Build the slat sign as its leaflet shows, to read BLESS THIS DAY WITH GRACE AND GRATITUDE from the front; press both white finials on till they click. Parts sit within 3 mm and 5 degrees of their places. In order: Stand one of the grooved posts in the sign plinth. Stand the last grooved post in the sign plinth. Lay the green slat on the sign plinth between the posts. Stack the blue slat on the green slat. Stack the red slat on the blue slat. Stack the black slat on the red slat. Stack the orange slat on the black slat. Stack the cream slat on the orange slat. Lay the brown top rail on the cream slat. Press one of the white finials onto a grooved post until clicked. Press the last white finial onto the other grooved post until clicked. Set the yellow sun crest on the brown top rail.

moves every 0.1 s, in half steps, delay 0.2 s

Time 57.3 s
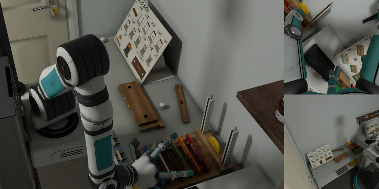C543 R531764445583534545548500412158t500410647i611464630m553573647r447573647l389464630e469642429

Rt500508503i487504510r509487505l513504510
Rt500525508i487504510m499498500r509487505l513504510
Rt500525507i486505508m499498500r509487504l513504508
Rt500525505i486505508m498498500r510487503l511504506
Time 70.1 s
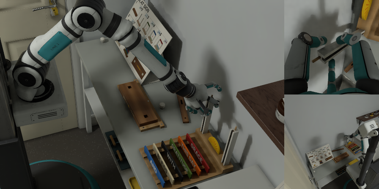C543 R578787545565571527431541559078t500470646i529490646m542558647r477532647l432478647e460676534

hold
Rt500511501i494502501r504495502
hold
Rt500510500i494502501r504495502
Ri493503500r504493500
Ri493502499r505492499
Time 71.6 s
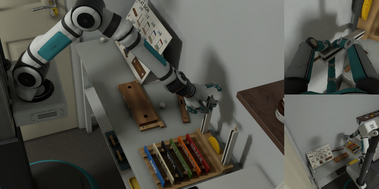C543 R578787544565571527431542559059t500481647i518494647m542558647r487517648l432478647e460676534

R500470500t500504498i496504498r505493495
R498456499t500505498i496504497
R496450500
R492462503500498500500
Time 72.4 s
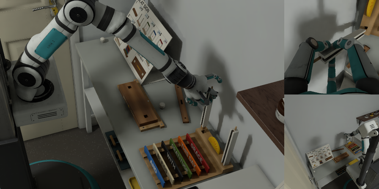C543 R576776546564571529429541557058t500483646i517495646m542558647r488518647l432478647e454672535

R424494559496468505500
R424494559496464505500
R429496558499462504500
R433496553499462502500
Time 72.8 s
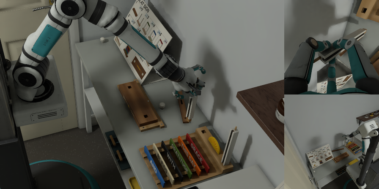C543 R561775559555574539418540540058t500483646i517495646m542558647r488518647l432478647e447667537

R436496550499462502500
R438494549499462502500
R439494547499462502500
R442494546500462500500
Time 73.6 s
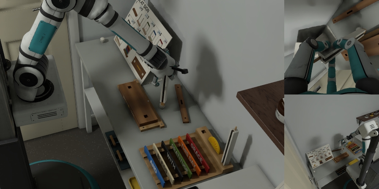C543 R533774582525575561409540488058t500483646i517495646m542558647r488518647l432478647e439663540

R444494545504462500500
R444494547504464500500
R442496546504464501500
R442496546504462501500
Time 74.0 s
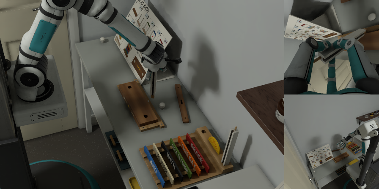C543 R520773593507574567416541464058t500483646i517495646m542558647r488518647l432478647e438662542

R441496548504464501500
R438496549504464501500
R438496551504464501500
R447506544504472501500
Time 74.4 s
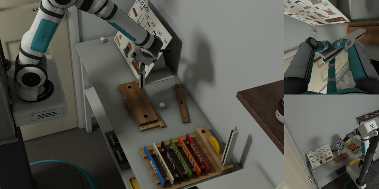C543 R507773604487572568429541443058t500483646i517495646m542558647r488518647l432478647e438662546

R460516532503480503500
R477524515
R492526503
R498514499
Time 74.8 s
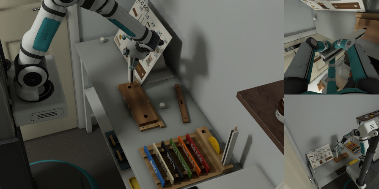C543 R496775613473571565441541431058t500483646i517495646m542558647r488518647l432478647e439663550

hold
R499498497
hold
hold
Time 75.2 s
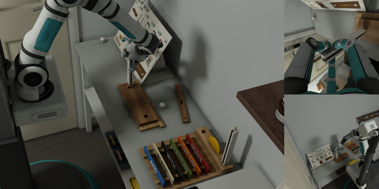C543 R496778614473571565441541431058t500483646i517495646m542558647r488518647l432478647e441665551

hold
hold
R500498496
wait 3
R496502499500498500500
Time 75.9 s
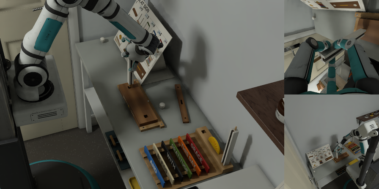C543 R496778614473571565441541431058t500483646i517495646m542558647r488518647l432478647e441665551

R496504500499498502500
hold
R498500499
hold
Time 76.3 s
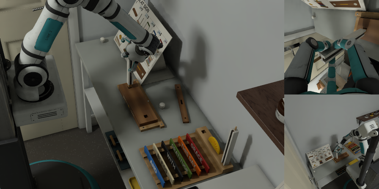C543 R496779614472571565441540430058t500483646i517495646m542558647r488518647l432478647e442665551

hold
R499500497
R498502499
R498502499
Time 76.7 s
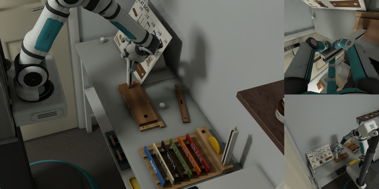C543 R495779614472571565441540430058t500483646i517495646m542558647r488518647l432478647e442665551

R498502499
R499504497
R499504497
R499504497
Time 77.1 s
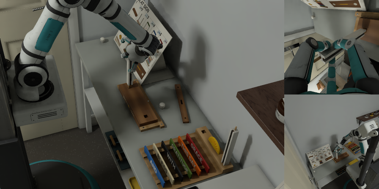C543 R495781614472571565441540430058t500483646i517495646m542558647r488518647l432478647e443665551

R499506497
hold
hold
hold
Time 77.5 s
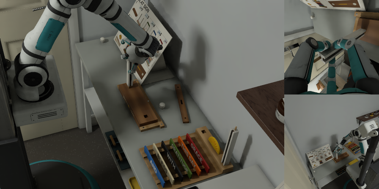C543 R495782614472571565441540430058t500483646i517495646m542558647r488518647l432478647e444666552

R500502496502500501500
R501508496
R501512496502498501500
R499512497
R499512497
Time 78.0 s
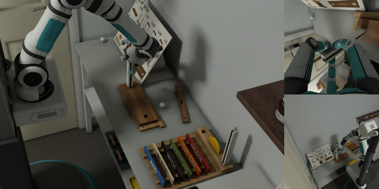C543 R496783614472570565441541431058t500483646i517495646m542558647r488518647l432478647e445667552

R499508497
hold
R499500497
hold
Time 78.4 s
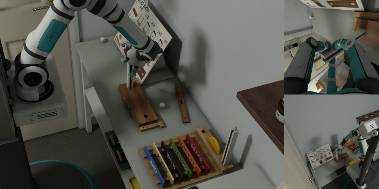C543 R496786614471570565441541430058t500483646i517495646m542558647r488518647l432478647e447668552

hold
Rt500489500i506498500r496505499
Rt500491498
Rt500491498i506498500r496505499
Rt500489499i506498499r496506499
Rt500488502i507498499r495507501
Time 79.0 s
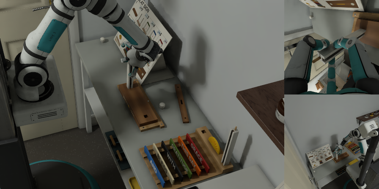C543 R496786614471570565441541430064t500476646i520494646m542558647r485520646l432478647e447668552

Rt500491502i508497500r494508501
Ri510496502r495507501
hold
hold
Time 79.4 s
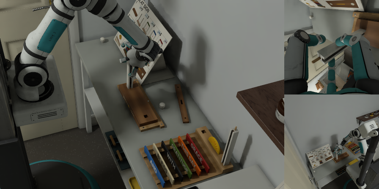C543 R496786614471570565441541430078t500464646i527492645m542558647r480527646l432478647e447668552

hold
R502490490i501500500
R506478479
R515460461
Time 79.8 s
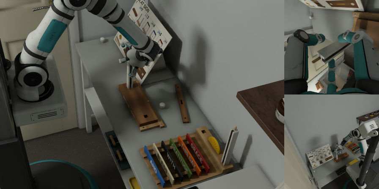C543 R496786614471570565441541430082t500463646i534489647m542558647r477531647l432478647e447668552

R525448445500502500500
R537454431498512499500
R545468421498522499500
R550482419498528499500
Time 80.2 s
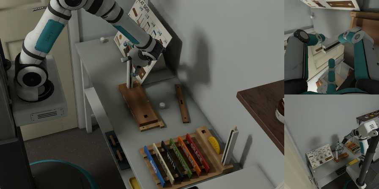C543 R499779606472570566441541431083t500463646i535489647m542558647r477532647l432478647e444666548

R553492422496534500500
R552496426496536500500
R549496427496536500500
R549496427494536500500
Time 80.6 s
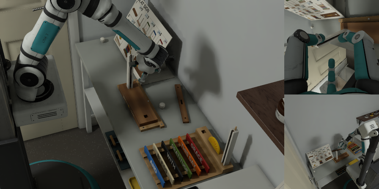C543 R511774589486571569427540444083t500463646i535489647m542558647r477532647l432478647e442664541

R551496427494534500500
R549494429496534500500
R549494429496536500500
R548496430496536499500
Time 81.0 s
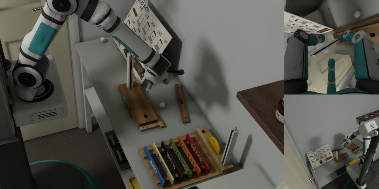C543 R523774573504574567415538464083t500463646i535489647m542558647r477532647l432478647e441664536

R548496430498536499500
R550496429497536501500
R551494427497536501500
R551496427498536499500
